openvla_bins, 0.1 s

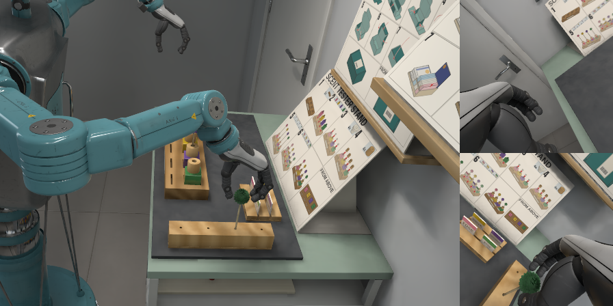R 26 84 961, -14 85 51, 98 5 18, 37, tips 15 21 124, 24 73 125, 6 73 125. L -189 -335 1470, -14 84 52, -95 4 -32, 50, tips 15 -14 124, 24 -79 125, 6 -79 125. Base. Camera 715, 13 -85 -52

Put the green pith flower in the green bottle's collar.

128 128 128 128 128 128 82 128 130 127 128 127 127 128 127 127 128 128 128 128 128 128 132 128 128 128 128 128 128 128 128 128 128 128 128
